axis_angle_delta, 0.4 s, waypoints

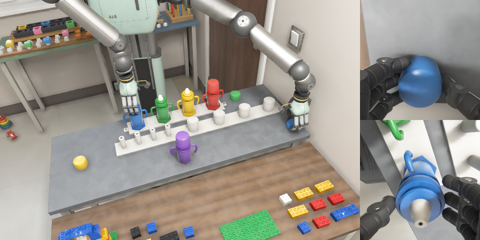R 374 -1 133, 1 0 -100, 100 -2 1, 56, tips 0 -38 145, 23 35 147, 0 36 147, -23 35 147. L 460 717 26, -1 0 -100, -98 -22 1, 43, tips 0 31 143, 23 -19 145, 0 -29 147, -23 -22 146. Base. Camera 1355 237 933, -73 -2 -68, 4 100 -7

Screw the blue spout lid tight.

right position: 0.0 0.0 0.0; rotation: 0.00 0.01 -1.00 37.0; gripper: 3.7; thumb: 0.0 4.8 -2.2; index: 0.0 -2.7 -0.7; middle: 0.0 -3.1 -0.9; ring: 0.0 -2.7 -0.7
left gripper: 2.8; thumb: 0.0 -4.4 -2.2; index: 0.0 2.1 -0.8; middle: 0.0 3.5 -1.3; ring: 0.0 2.7 -1.1
base: 0.0 0.0 0.0
